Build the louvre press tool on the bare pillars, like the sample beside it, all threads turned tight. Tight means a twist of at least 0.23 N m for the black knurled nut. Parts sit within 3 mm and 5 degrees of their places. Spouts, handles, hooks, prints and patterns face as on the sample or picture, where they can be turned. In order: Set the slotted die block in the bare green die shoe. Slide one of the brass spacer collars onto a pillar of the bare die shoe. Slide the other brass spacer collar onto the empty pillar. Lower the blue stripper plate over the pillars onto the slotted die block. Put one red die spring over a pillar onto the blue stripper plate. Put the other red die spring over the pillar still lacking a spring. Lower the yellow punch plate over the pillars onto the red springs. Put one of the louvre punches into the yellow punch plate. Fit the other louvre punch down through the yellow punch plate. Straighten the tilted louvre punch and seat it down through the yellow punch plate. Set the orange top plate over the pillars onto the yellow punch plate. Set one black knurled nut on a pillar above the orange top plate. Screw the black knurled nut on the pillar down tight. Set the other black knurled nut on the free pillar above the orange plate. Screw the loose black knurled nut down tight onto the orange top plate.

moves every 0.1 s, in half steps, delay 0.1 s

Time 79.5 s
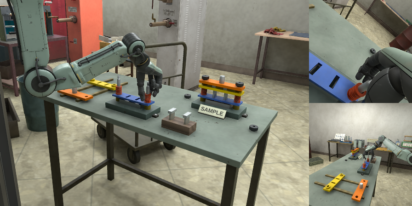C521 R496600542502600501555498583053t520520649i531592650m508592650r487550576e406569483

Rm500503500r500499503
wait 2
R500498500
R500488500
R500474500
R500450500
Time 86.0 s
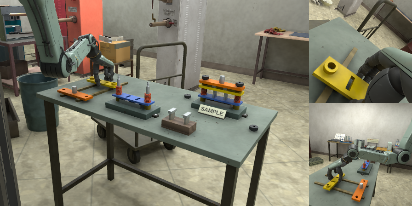C521 R434613629500600500556500583045t520525648i530589649m508589649r487550569e410564516

R528414451
R538424433
R547436419
R550442413
R551450412
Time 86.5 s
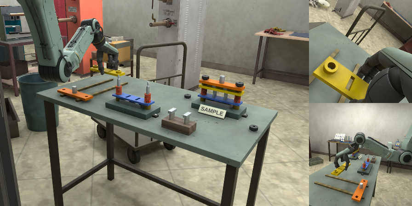C521 R443593614500600500556500583045t520525648i530589649m508589649r487551567e411566508

R554458409
R554462409
R556466408
R556470405
R556472405
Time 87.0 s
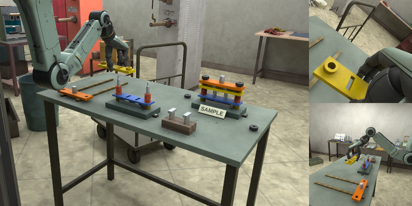C521 R457583590500600501556499583045t520525648i530589649m508589649r487551567e411569494

R554474406
R553480408
R551482415
R544486427
R535490441
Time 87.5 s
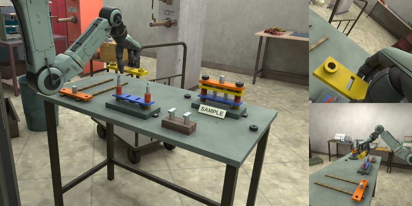C521 R473578564500600501556500583045t520525648i530589649m508589649r487551567e409569486

R525496457
R516498471
hold
R500494497
hold
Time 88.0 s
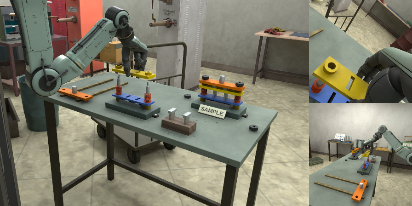C521 R479578554500600500556500583045t520525648i530589649m508589649r487551567e408569485

R500494500
hold
R499502499
R499510499
R499512499
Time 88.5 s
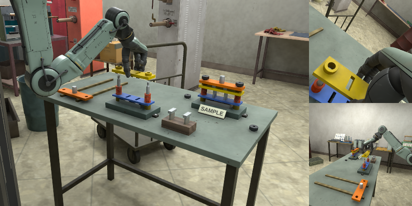C521 R479580554500600500556500583045t520525648i530589649m508589649r487551567e408569485

R500510500
R500510500
R499512499
R499512499
R499510499
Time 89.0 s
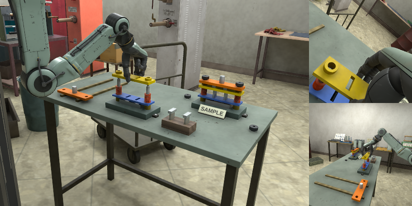C521 R479585554500600500556500583045t520525648i530589649m508589649r487551567e405569483

R499510499
R500510500
R500510500t503541486m500479493r500501500
R500508500
R499502499
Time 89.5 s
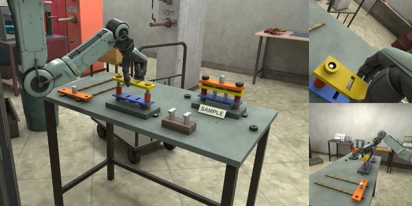C521 R479590554500600500556500583045t519525648i530589649m508589650r487552567e403569481

hold
hold
hold
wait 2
R497492500
R497492500500498500500
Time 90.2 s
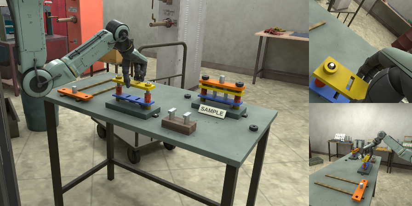C521 R479590554500600500556500583045t519525648i531589649m509589650r487552567e403569481

hold
hold
R499502499
R499512499499502499500
R499516499
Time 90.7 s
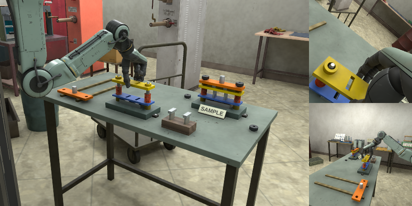C521 R479591554500600500555500583045t519525648i531589650m509589650r487552567e402569481

R499514499
R500510500
R500506500
hold
R499494499
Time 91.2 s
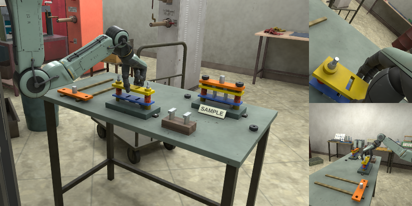C521 R479596554500600499556500583045t519525648i531589649m509589650r487552567e400569479

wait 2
R499500499t502521495i499489498m499489497
Rt499500500i500499500m500499500
R499500499t500499500i500501500m500501500
hold
Rt500500499i500501500m500501500
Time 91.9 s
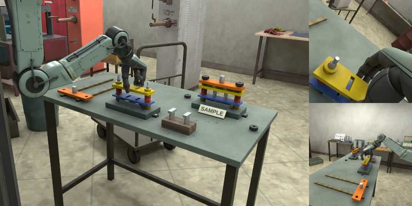C521 R479596554501600499556500583048t519523649i531590650m508590650r487552567e400569479

Ri500501500m500501500
Rt500496500i500505500m500505500r500500501
Rt500492500i500508500m500507500r500498505
Rt500494501i500506500m500505500r500499506
Rt500497500i500502500m500501499r500499506
R500494500t500501500i500498500m500498499r500499506
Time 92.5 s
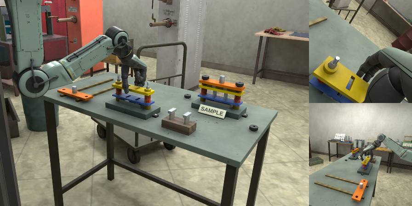C521 R479596553501600499556500583063t519516648i531598650m509597650r487551572e400569479

R500482500i500497500m500498500r500499505
R503464497r500498505
R510448490
R526442475501502499500
R546450453
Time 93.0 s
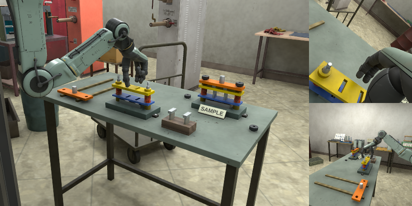C521 R482586551501600500556499583059t519517648i531595650m509595650r487548579e404569482

R562466435503500500500
R569480428
R571492427501500499500
R569502428
R569512428501500499500
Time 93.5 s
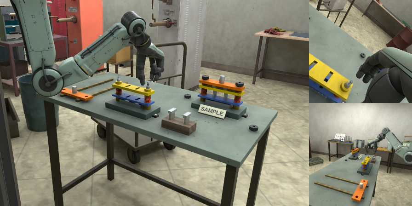C521 R498580533502600503556497583059t519517648i531595650m509595650r487548579e412569485

R569518428
R567524431501500499500
R562530438
R551530449500500497500
R533526465
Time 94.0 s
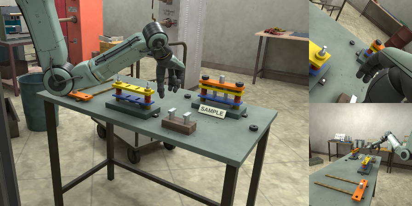C521 R517587515502600505556495583059t519517648i531595650m509595650r487548579e424568483

R516518482
R506506494
R501500499
hold
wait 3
R501500501
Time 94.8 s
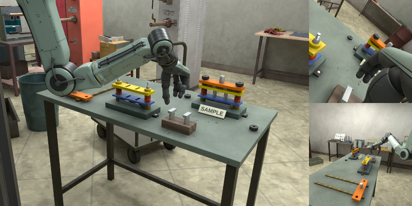C521 R520590511503600504556494583059t519517648i531595650m509595650r487548579e426567482

hold
hold
hold
R500516508
R501532516501500499500
R501544516
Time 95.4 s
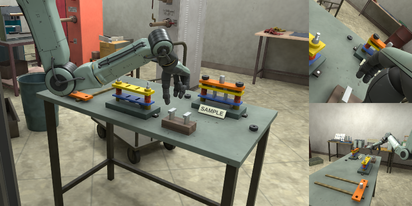C521 R520591512503600504556494583059t519517648i531595650m509595650r487548579e426567483

R500550508
R500544503
R500530500
R500514500500500500500
hold
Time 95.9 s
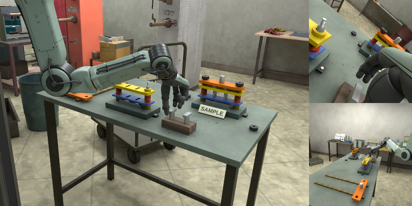C521 R521603514504600505556494583059t519517648i531595650m509595650r487548579e422568483

hold
Rt500501500i500499500m500498500
Rt500504500i500495500m500495500
hold
Rt500504500i500495500m500495500
Rt500504500i500495500m500495500
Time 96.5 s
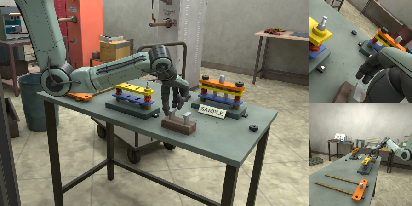C521 R520603514504600505556494583052t519520648i531591650m509591650r487548579e422568483

Rm500495500
Rt500503500i500496500m500495500
Rt500503500i500496500m500495500
Rt500504500i500496500m500495500
Ri500496500m500501500
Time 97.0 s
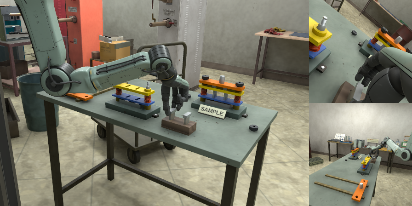C521 R520603514504600505556494583041t519524648i531585650m509584650r487548579e422568483

Rt500499500i500496500
Rt500501500i500501500m500498499
Rt500506499i499498499m499495499r500500499
Rt501511499i499496499m499493499r500500496
R500498500i499495499
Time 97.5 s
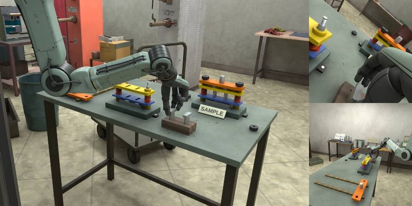C521 R521603514504600505556494583039t520525648i531583650m508583650r487548579e422568483

R500484500t500510498i500495499m500494498r500500496
R500470500t500511498i500494499m500493498r500500497
R500460500t500513498m500492498r500500497
R497452500t500513497i499494499r500500497
R483442505t500515497m500491497r500501497
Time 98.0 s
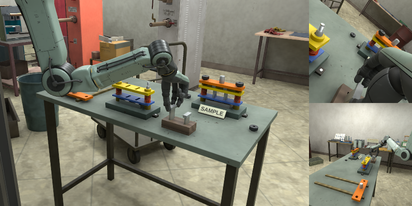C521 R520597514504600505556494583034t520528649i531579649m508583650r487548573e424568483

R464440512m500489496r500501497
R442444520t499515497i499497500m500487496r500501497
R423450530
R414460535r500501498
R413468539
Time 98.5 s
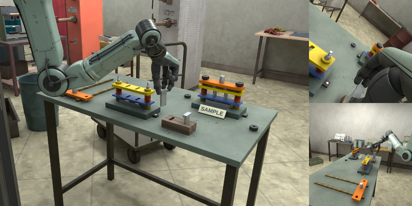C521 R508583518504600505556494583032t520529649i530577649m508583651r487550569e418569484

R413474542
R414478546i500498499m500487495r499502499
R417482552
R422484558
R434488564501498501500
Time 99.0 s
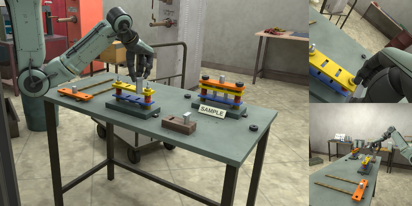C521 R482575532504600504556494583032t520529649i530576649m508583651r486552567e399569481

R443492568
R463496574
R487500582
R504502571t498515496i500499500
R513504548
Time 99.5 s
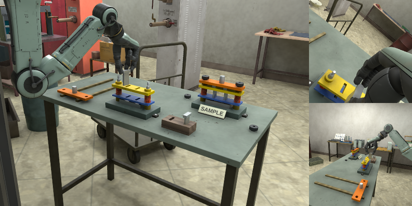C521 R471574551504600504555494583032t520529649i530576649m508583651r486552567e401569480

R514502526
hold
hold
hold
R501506501504492502500
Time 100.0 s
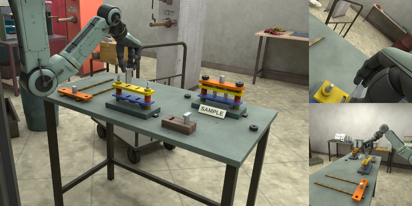C521 R473575558503600505555494583032t520529648i531576649m508583651r486552567e405569483

R501514501507486504500
R501518499507488504500
R501516499504494502500
R500518500
R499522501
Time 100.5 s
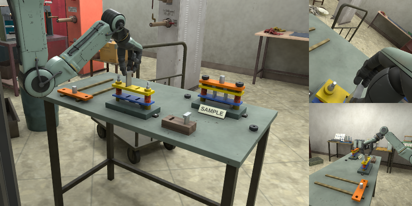C521 R474578558500600510549491587032t520528648i531576649m508583651r486552567e404569482

R500536500t498515497i500501500
R501548501
R501550501i499497499
R499542499t499511498i499496499m500491497
R499534499
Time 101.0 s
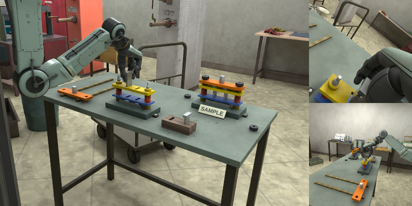C521 R474587558500600510548491587025t518533647i530576649m508578649r486552567e400569479

R500526500
hold
R501510499
hold
hold
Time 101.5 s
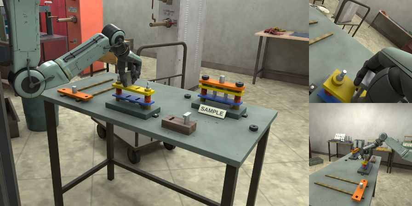C521 R473591558501600510549491587023t518533648i530572648m508578649r486552567e398569477

R501508501t499508498m500493498
Rt500503499m500498499
Rt500499500m500501500
Ri500501500
Rt500499500i500502500m500501500
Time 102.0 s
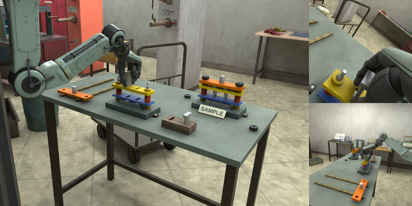C521 R473591558501600510549491587024t519532648i530572648m508579649r486552567e398569478

Rt500499500m500501500
Rt500496500i500504500m500503500
Rt500491501i500511501m500508500r500498503
Rt500486501i500518501m500511500r501497507
Rt500484502i501518501m500509501r501497508
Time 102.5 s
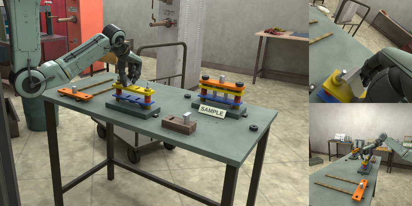C521 R474591558500600510549491587037t519529647i530584649m508587649r486550570e398569478

Rt500483502i501509501r501498508
Rt501495501i501501501r500499506
R499498499t501503500
R500486500t500506500i500498500
R504474496
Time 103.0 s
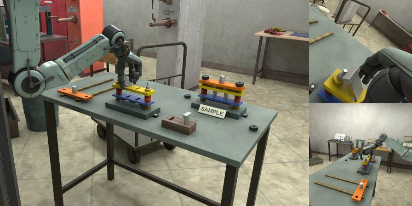C521 R473591558500600510549491587055t520518649i531592650m509592650r487548579e398569478

R522464479r500500501
R543458461
R562464443497502500500
R574474432497504500500
R578482428497504500500
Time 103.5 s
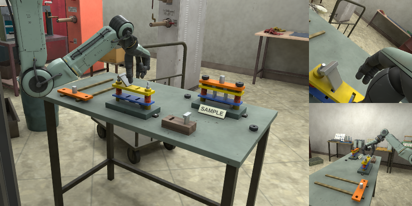C521 R484582548501600509549492587053t519520649i531592650m509592650r487548580e404569482

R579490427
R579498427497504500500
R579504427496504498500
R579510427497504497500
R579514427497504497500
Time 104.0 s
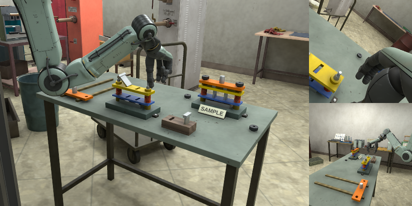C521 R506581527502600508552493585053t519520649i531592650m509592650r487548580e418569485

R578516428
R576520429496504498500
R574524432
R568526438497504497500
R552526453
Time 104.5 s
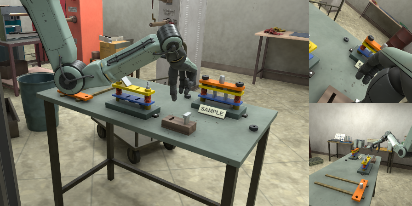C521 R528587508503600506554493584053t519520649i531592650m508592650r487548580e434565481

R533522471
R514512486
hold
hold
hold
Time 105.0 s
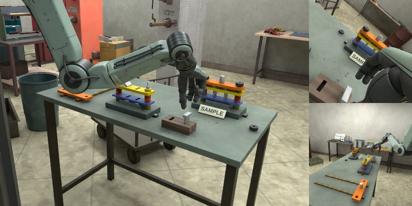C521 R534590502503600506555493583053t519520649i531592650m508592650r487548580e439564479

R501514510
R502530517500502500500
R500546514
R500552508
R500542503
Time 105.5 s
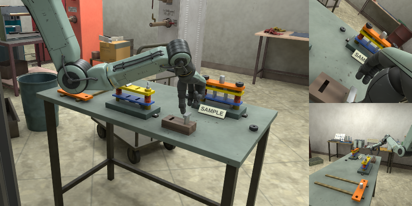C521 R534598504503600505556494583053t519520649i531592650m508592650r487548580e437564480

R500528500
R500514500
hold
hold
Rt500503500i500498500m500498500
Rt500506500i500495500m500495500
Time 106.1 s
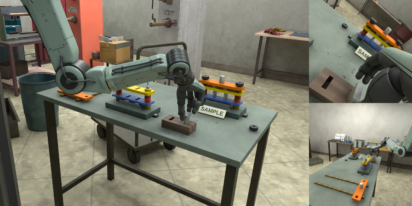C521 R534603505504600505556494583053t519520649i531592650m508592650r487548580e436565480

Ri500495500
Rt500506499i500495500m500495500
Rt500505499i500495500m500495500
Rt500500499i500495500m500495500
Rt500499500i500495500m500499500
